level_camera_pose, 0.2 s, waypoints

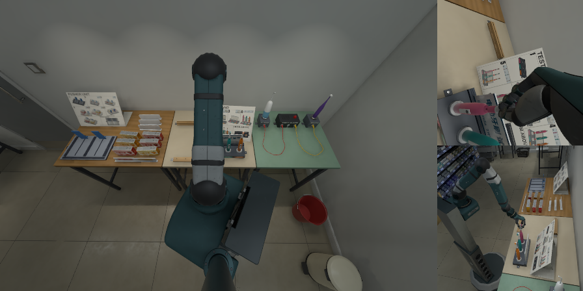R -16 796 606, 32 95 2, -40 12 91, 0, tips 15 37 124, 23 46 124, 7 53 125. Base. Head -64 57. Camera 1055, 0 84 54, 100 0 0
R496699402532595502460512591000t500500500i500500500m500500500 B500500500 E500500

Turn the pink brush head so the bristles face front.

R496700401532595502460512591000t501507498i500499500m500496498
